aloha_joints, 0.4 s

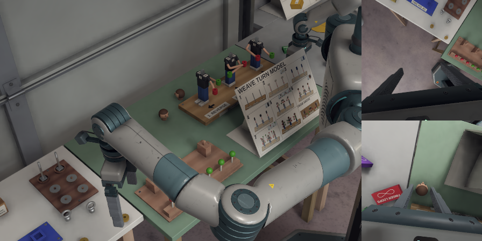R joints 87 118 -124 117 -107 57 -144, 172 -645 34, 0 0 -100, 53 85 0, 57. L joints 101 55 -84 87 -85 105 -148, 628 427 380, 0 0 -100, 0 -100 0, 128. Torso joints 781. Base. Camera 304 1227 1357, 16 -74 -65, -98 -17 -5
[1.755, 0.968, -1.464, 1.514, -1.477, 1.834, -2.575, 1.00, 1.515, 2.054, -2.171, 2.036, -1.874, 0.987, -2.520, 0.45, 0.781, 0.000, 0.000, 0.000]

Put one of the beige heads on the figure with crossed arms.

[1.755, 0.968, -1.463, 1.515, -1.477, 1.834, -2.575, 1.00, 1.517, 2.043, -2.195, 2.026, -1.884, 0.965, -2.510, 0.45, 0.781, 0.000, 0.000, 0.000]
